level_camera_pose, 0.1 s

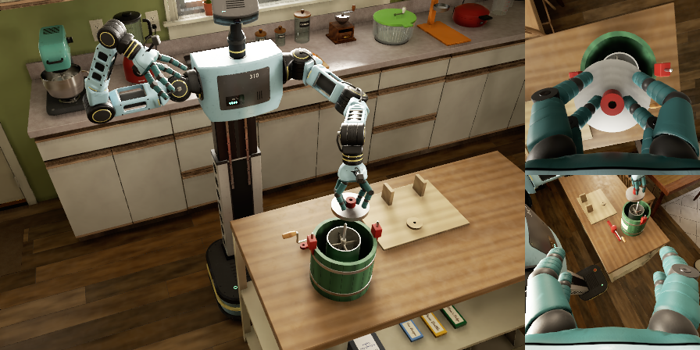R -297 689 1291, 74 67 -10, -15 2 -99, 112, tips 19 -66 131, 19 66 131, -19 66 131, -19 -66 131. L 245 997 1051, 3 95 -31, -100 0 -10, 47, tips 19 32 131, 19 -31 131, -19 -21 133, -19 21 133. Base. Camera 1338, -2 64 77, 100 3 0
R426672573574567490485502401112t500500500i500500500m500500500r500500500 L561749513503595469400500490047t500500500i500500500m500500500r500500500 B500500500

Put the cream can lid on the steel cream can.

L557751505501595468400501499048i500499500m500508498r500491498
